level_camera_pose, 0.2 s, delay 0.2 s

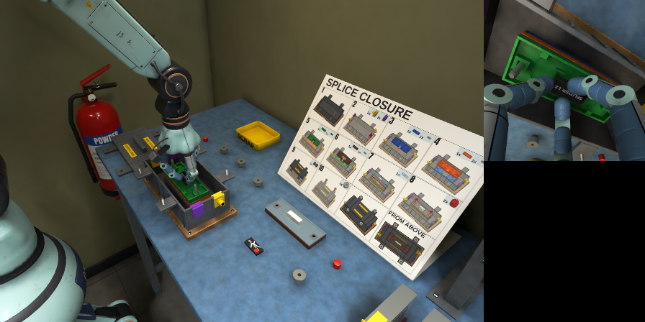R -155 499 613, -1 100 0, -58 0 82, 18, tips 0 -22 147, 13 5 146, -14 6 146. Base. Camera 581, -1 60 80, 100 2 0
R461625403499600500442500582018t500500500i500500500m500500500 B500500500

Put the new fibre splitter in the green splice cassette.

R461627403499600500442500582003i491499496m509498497
